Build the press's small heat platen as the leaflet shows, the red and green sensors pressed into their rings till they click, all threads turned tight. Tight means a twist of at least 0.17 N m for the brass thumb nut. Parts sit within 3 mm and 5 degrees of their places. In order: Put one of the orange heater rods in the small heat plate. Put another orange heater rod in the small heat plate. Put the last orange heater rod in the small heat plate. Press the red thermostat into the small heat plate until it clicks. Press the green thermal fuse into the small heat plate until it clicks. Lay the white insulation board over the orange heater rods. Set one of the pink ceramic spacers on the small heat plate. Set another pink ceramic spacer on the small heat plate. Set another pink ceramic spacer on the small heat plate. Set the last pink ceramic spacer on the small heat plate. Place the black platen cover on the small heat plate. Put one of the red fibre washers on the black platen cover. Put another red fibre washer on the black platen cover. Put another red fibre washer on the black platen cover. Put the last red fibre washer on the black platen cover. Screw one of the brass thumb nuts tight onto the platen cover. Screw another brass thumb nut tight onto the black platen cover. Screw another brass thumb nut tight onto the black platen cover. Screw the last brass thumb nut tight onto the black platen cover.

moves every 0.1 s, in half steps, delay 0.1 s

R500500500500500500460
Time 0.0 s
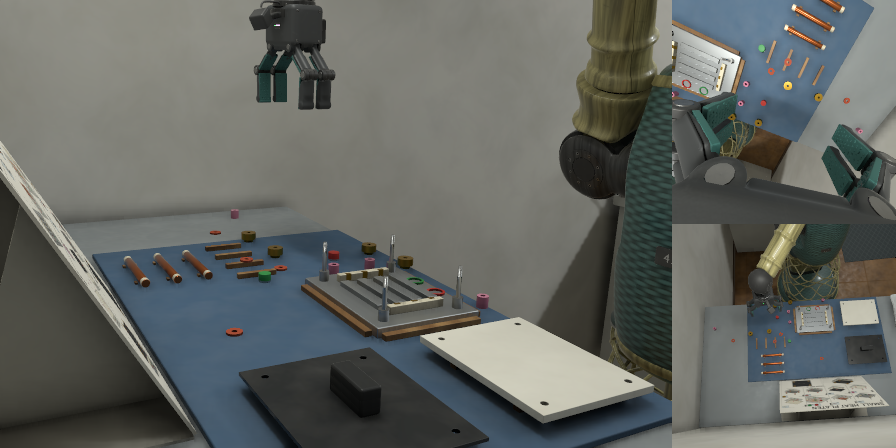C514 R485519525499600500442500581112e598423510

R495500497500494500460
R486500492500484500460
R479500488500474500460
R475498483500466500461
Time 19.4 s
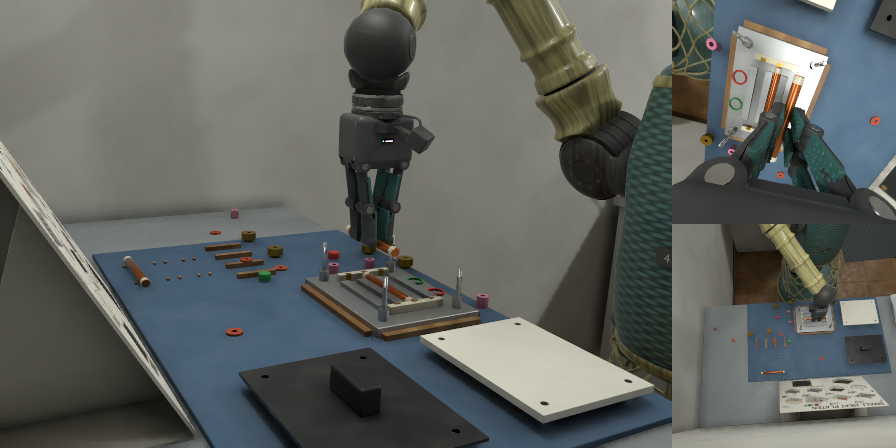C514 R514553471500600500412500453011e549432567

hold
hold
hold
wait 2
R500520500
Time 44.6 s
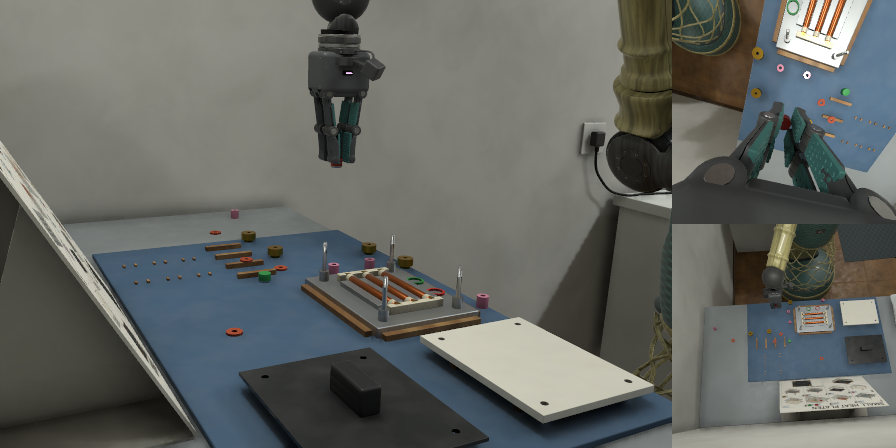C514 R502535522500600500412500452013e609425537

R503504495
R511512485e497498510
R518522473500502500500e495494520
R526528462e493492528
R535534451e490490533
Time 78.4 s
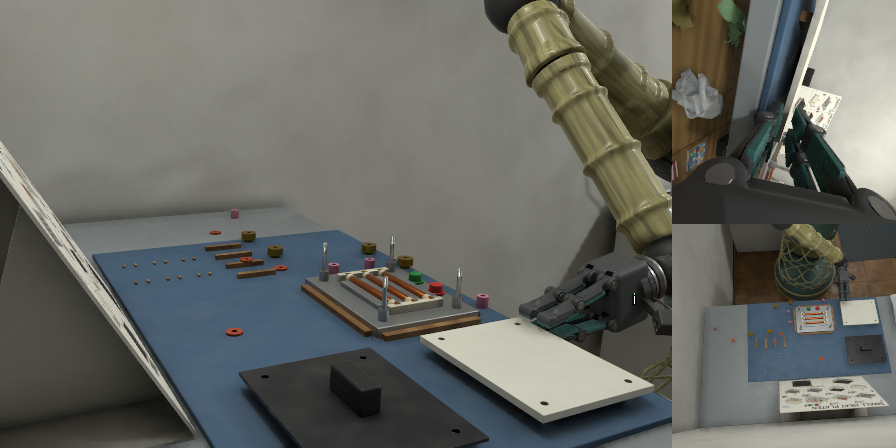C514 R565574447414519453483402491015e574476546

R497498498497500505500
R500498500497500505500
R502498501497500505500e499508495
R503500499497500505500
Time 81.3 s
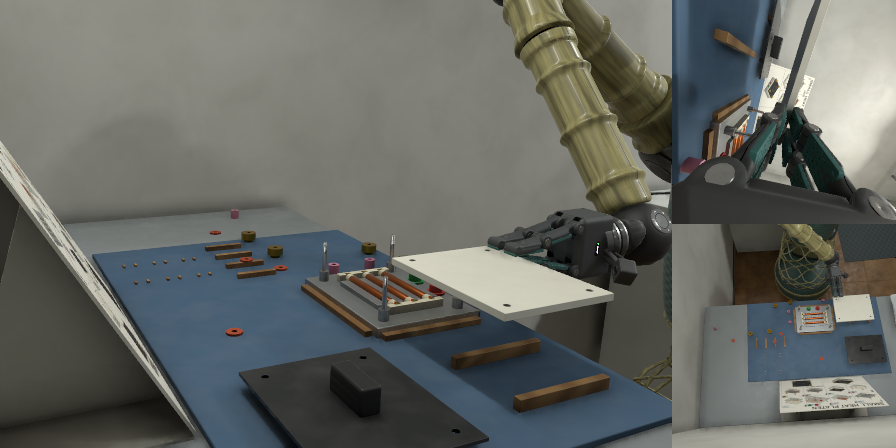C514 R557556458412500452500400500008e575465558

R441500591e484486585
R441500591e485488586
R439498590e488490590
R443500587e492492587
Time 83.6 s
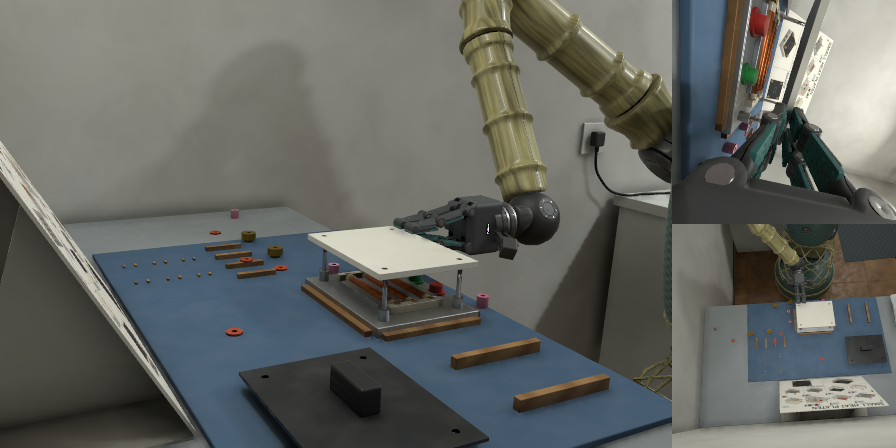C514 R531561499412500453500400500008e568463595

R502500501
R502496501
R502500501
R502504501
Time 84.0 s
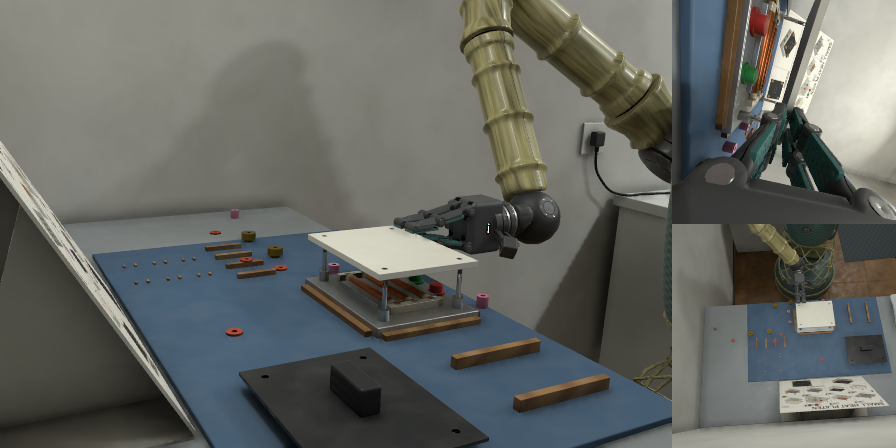C514 R531561500412500453500400500008e568463596

R500504500
hold
hold
R498500499
R495498497
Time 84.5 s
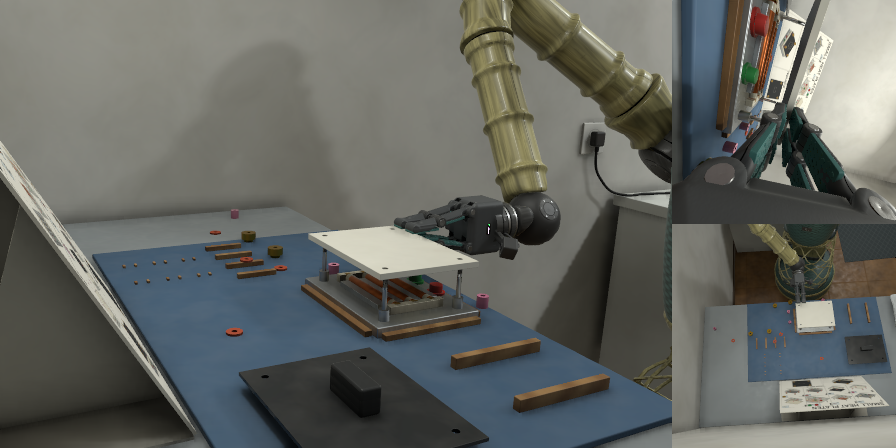C514 R531561500412500453500400500008e568463595

Re496504507
R499502497
R500504500
hold
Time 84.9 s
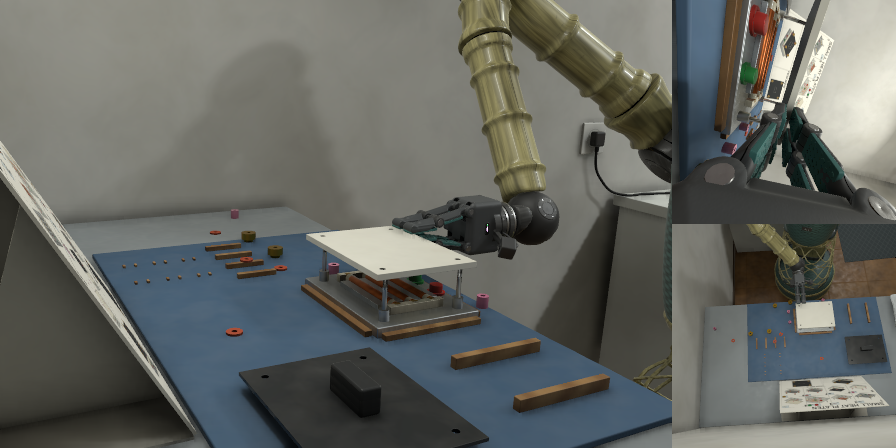C514 R530561499412500453500400500008e567464596

hold
R503500499
R505496499
R507500500
R503502499
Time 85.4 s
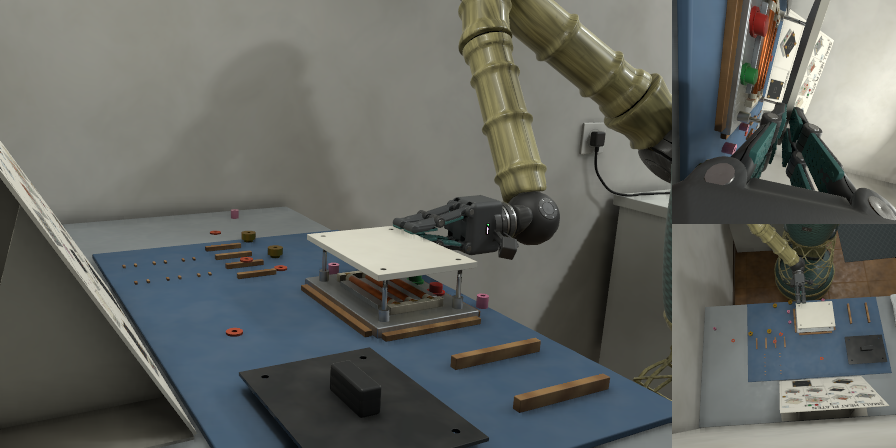C514 R531561499412500453500400499008e568463596

R500504500
hold
hold
hold
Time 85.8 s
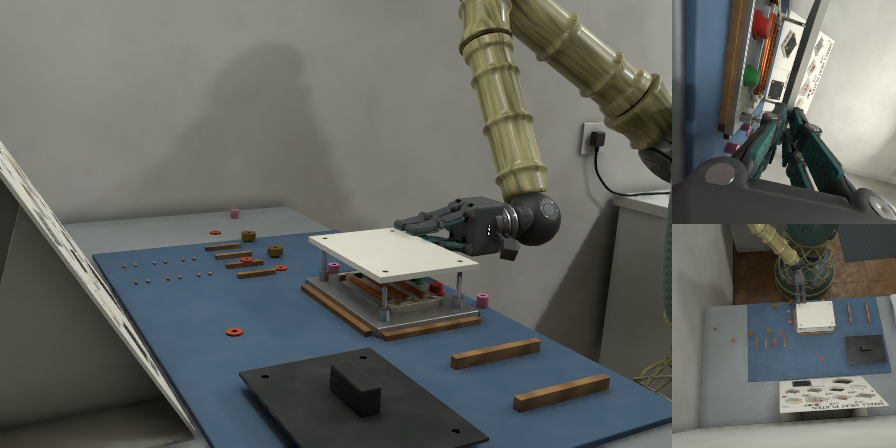C514 R531562499412500453500400500008e567464595

R500508500
R500516500
R500518500
R500514500
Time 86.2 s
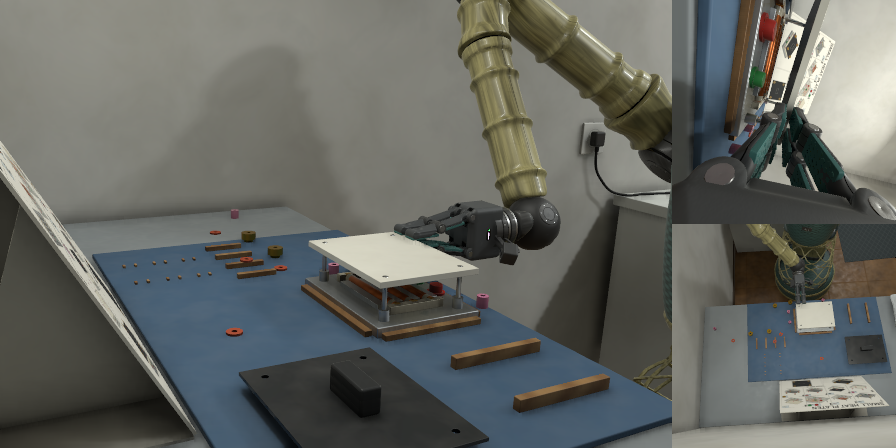C514 R531564499412500453500400500008e567465594

R500508500
hold
R500504500499500497500
hold
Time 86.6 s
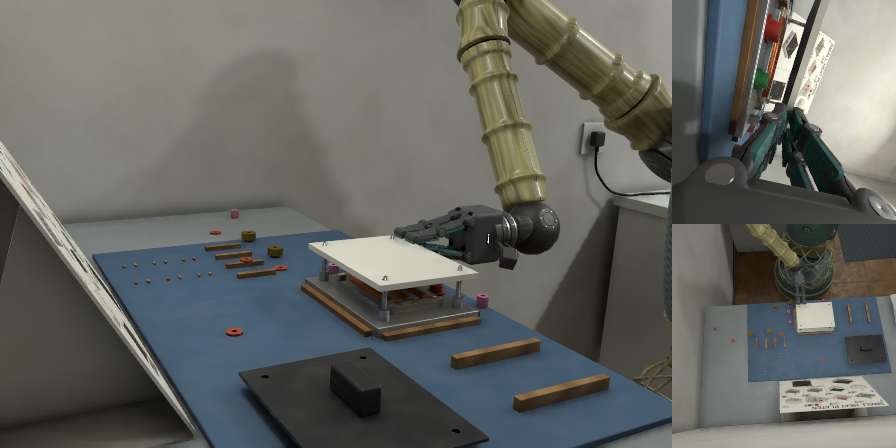C514 R531565499412499453501400500008e566466593

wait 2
R500502500
R498500499
R497500498
R498502499
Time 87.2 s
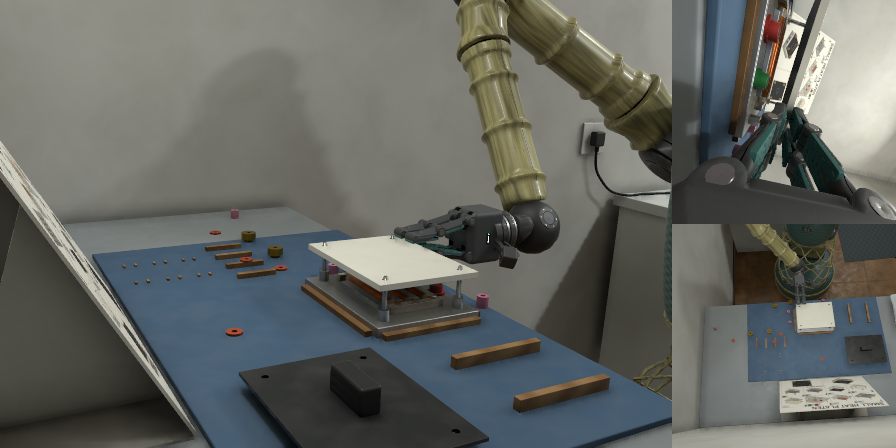C514 R531564499412500453500400500008e566466594

R503502502e497504505
R505502503e497504505
Re498502503
hold
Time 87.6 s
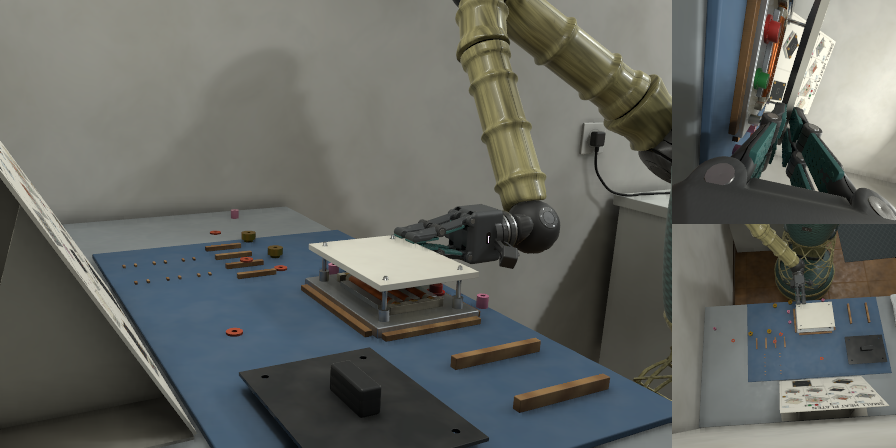C514 R531564499412500452500400500008e566466594

R498502499
R499502497
R500502496
R501502498
R499500502
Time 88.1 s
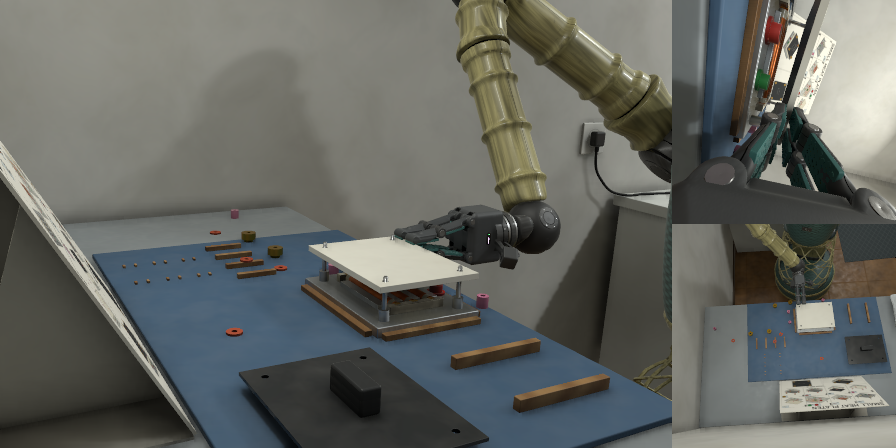C514 R531565499412500453500400500008e566466594

R497498505
hold
R499498502
R500500500
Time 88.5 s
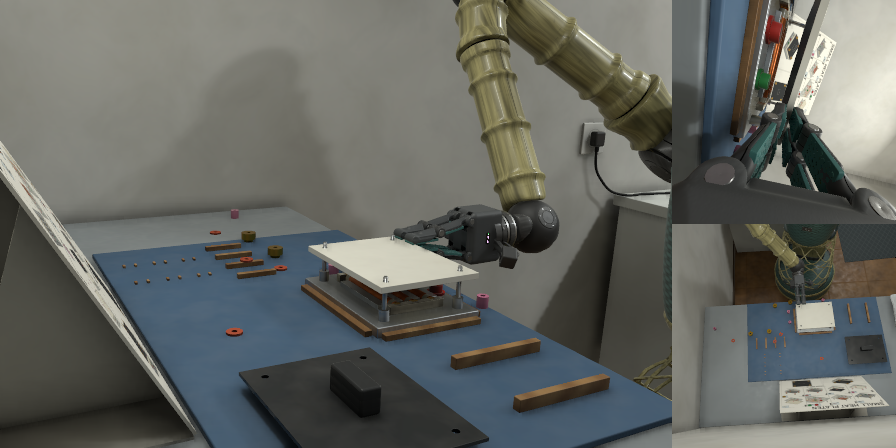C514 R531565499412501452499400500008e566466594

hold
R500502500
hold
hold
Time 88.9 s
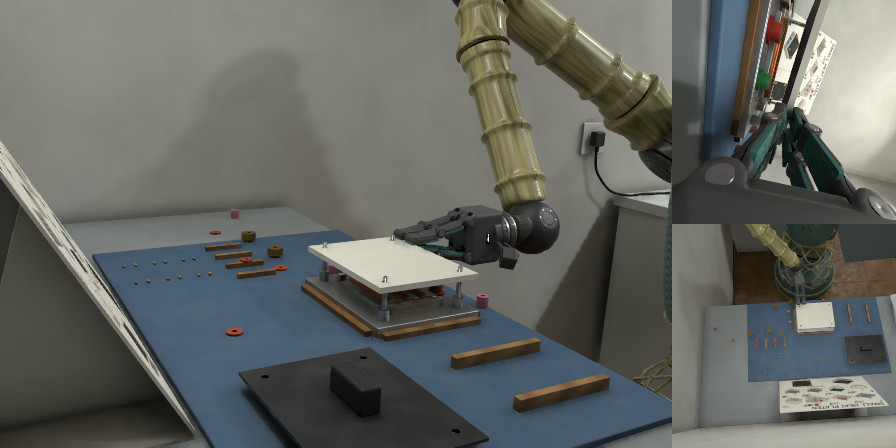C514 R531565499412500452500400500008e566466594

hold
R500514500
R500528500e485524489
R500528500e484526491
R500518500e490516494
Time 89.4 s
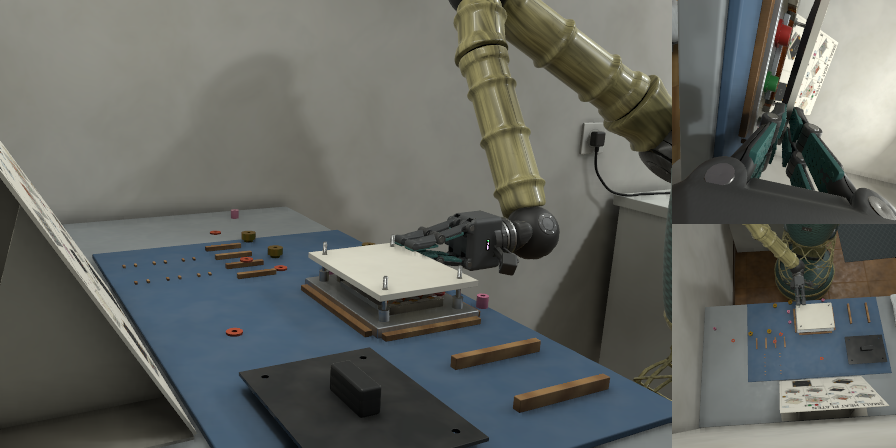C514 R531567499412501452499400500008e564469592

R502508501e494510494
hold
R500500500
hold
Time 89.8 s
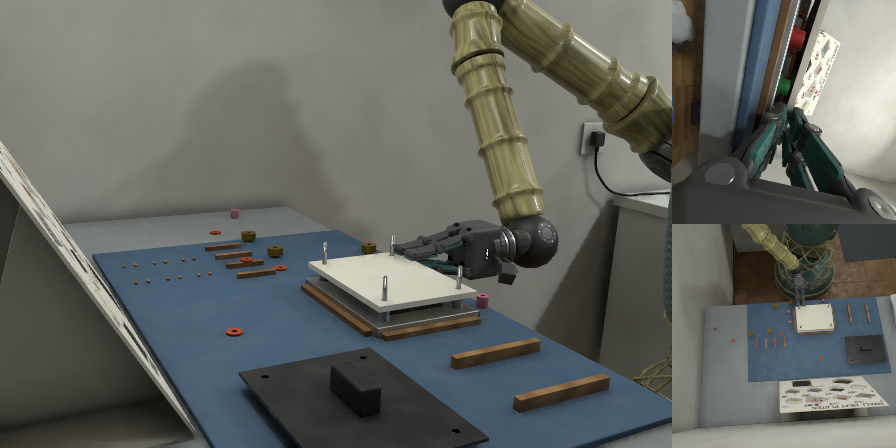C514 R531571499412500452500400500008e563471592

R500500500500500500510
R500498500500500500505
R500496500
hold
R502498501
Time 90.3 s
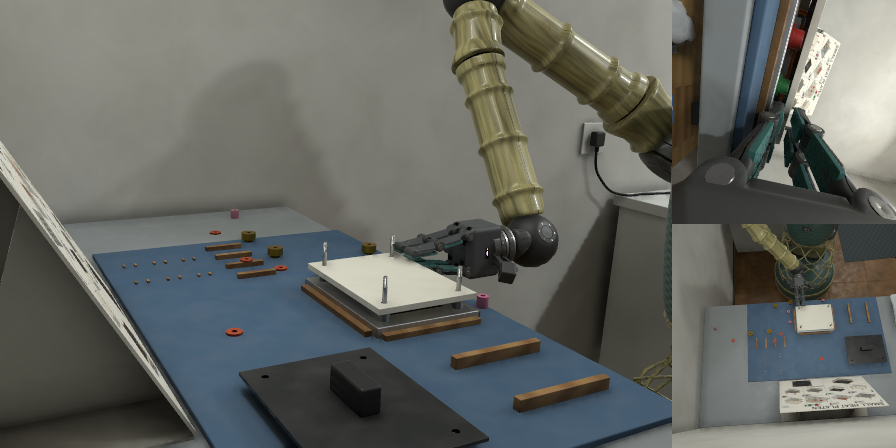C514 R531571499412501452499400500013e563471592

R511498504
R520498509
R532496516
R539486520e507488511
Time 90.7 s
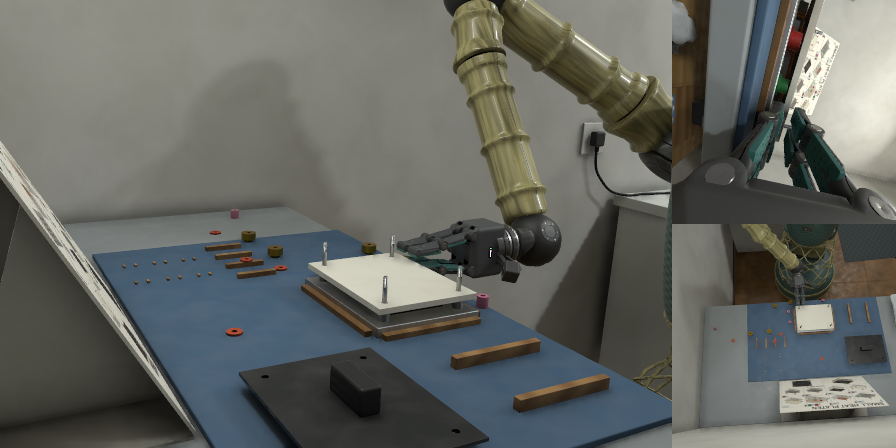C514 R533570500412501452499400500013e563470592

R531454515e523462529
R517424510502500497532e543434545
R509424505509500484500e560418560
R503438502515502474500e571416566
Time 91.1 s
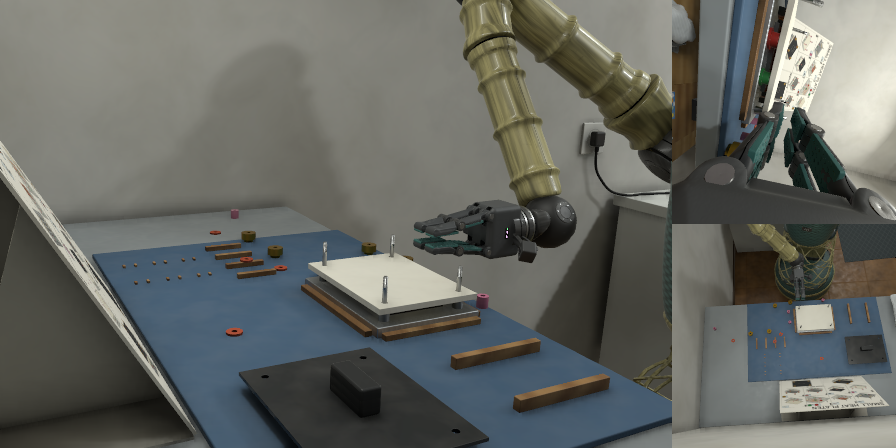C514 R539564504412501452499400500013e568462597

R500444500518500469500e579418564
R503442499517500470500e584420559
R503452499512500475500
R501468498508500482500
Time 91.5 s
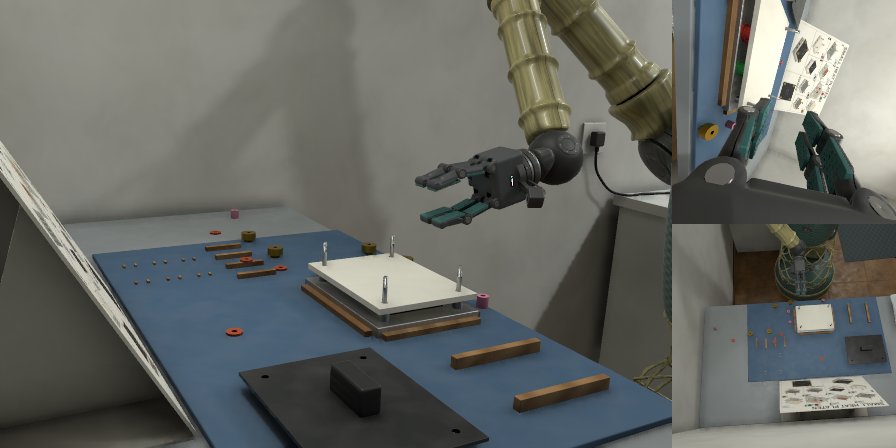C514 R540548504414525455478403488045e585445611

R498484499505500491500
R500494500
hold
hold
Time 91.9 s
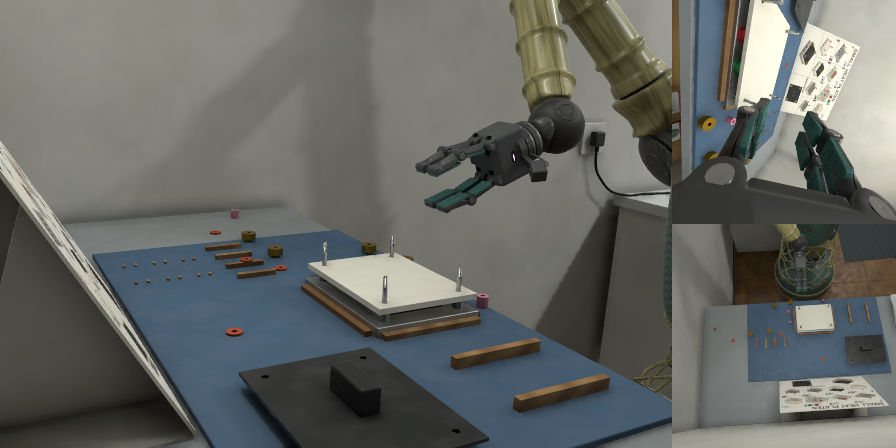C514 R540544504417534456470406484045e592439614

B501500500
B509500504
B524500511
B538501519
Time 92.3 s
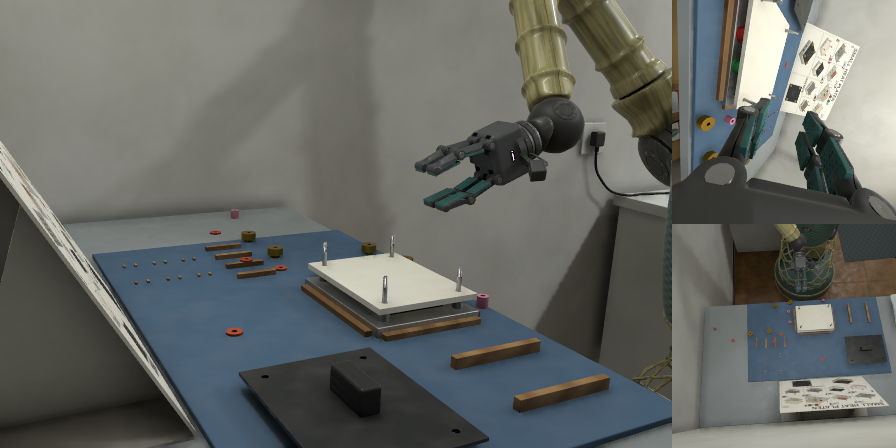C514 R540544504417534456470406484045e590439613

B547501524
B549501523
R503498499 B544501521
B532501516
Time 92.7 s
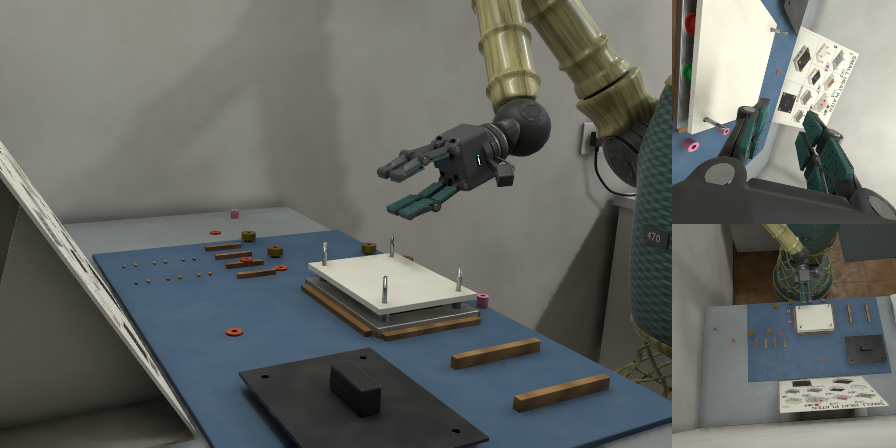C514 R523544489420534451471406482045e568439602

B517500508
hold
hold
R500500500
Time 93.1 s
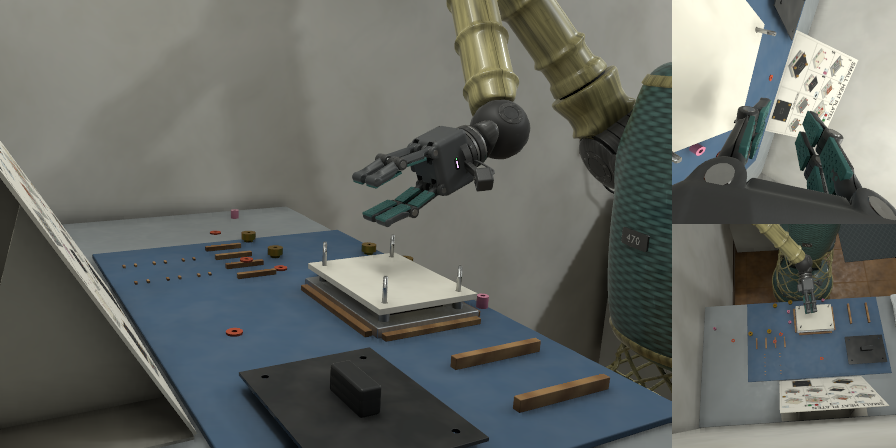C514 R517544482422534448472406481045e558439596

hold
hold
hold
R500500500
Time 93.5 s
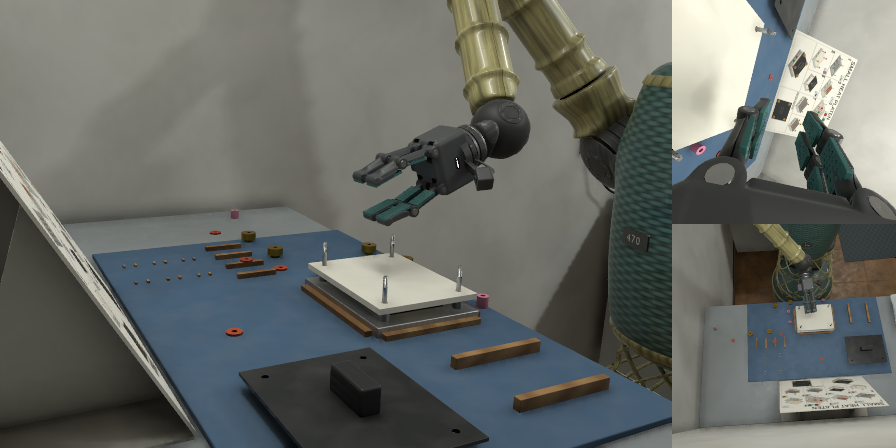C514 R517544482421534448472406481045e558439596

hold
hold
hold
R501500498
R501500494498498499500
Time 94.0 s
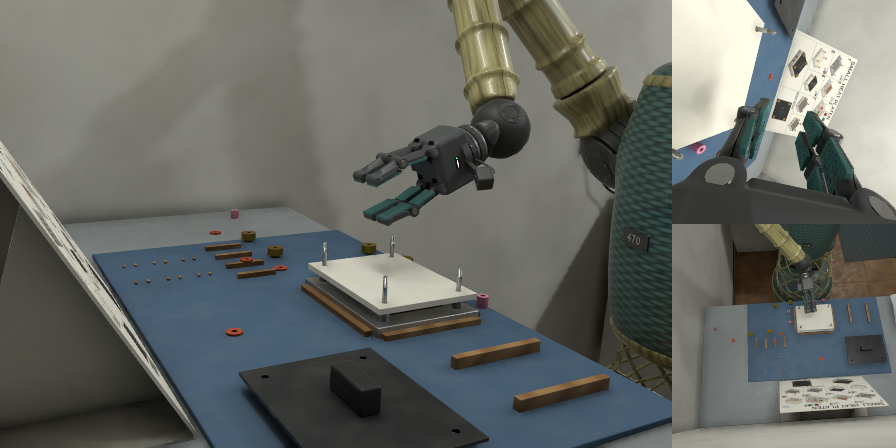C514 R517544482421534448472406481045e558439596

R502498488496496495500e499502502
R502498480494492494500e501500503
R503496474492490493500e498502503
R506496469492488491500e495504504
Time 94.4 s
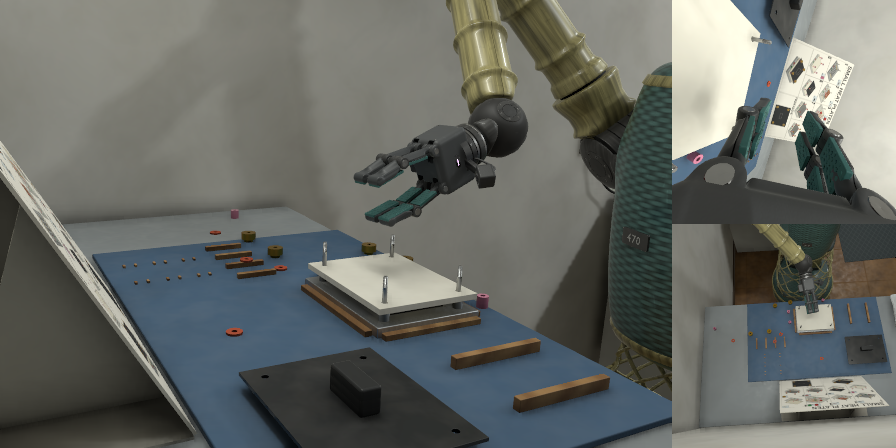C514 R518544479425535444469406483045e558439597

R506496465489486487500e496502507
R511494460490482485500e496504507
R513494457489480482500e495506509
R514494455490480481500e492506509
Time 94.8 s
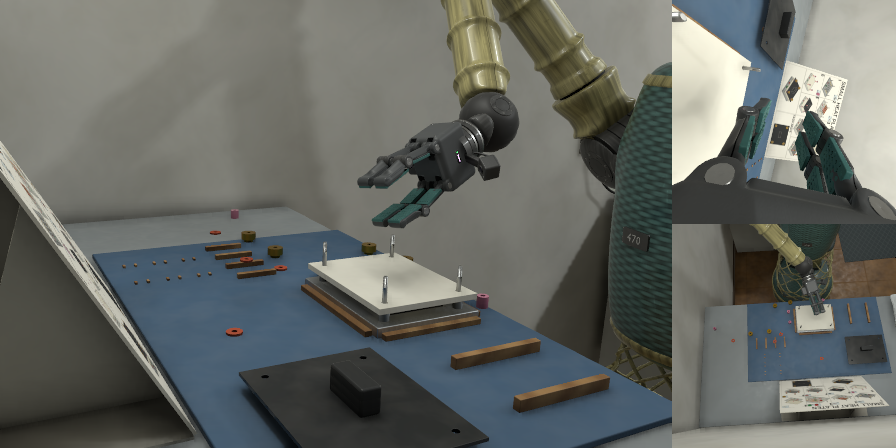C514 R519543471435537433462409486045e557440597

R518494457491478479500e491508511
R519494458491476479500e490508513
R521494464495474476500e490510513
R521496468498474476500e490510513
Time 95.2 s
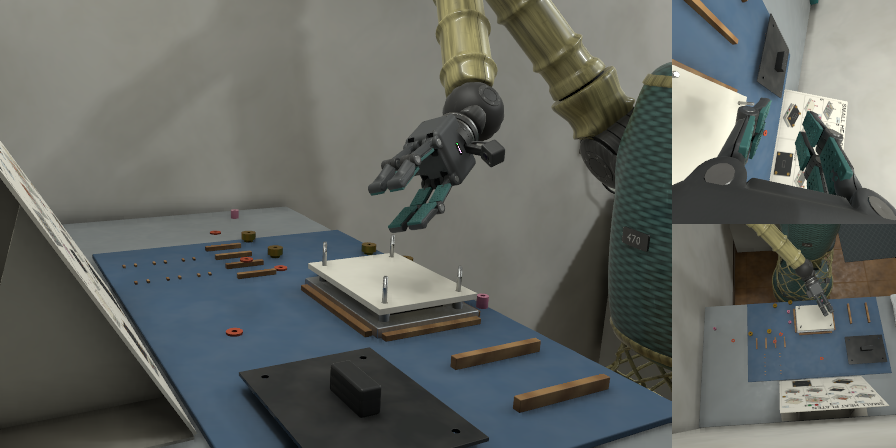C514 R523542461454541422450415484045e556441599

R521498475500476475500e490510513
R520502481505476475500e489512515
R518504489510476474500e488512514
R514508499515478474500e488512514
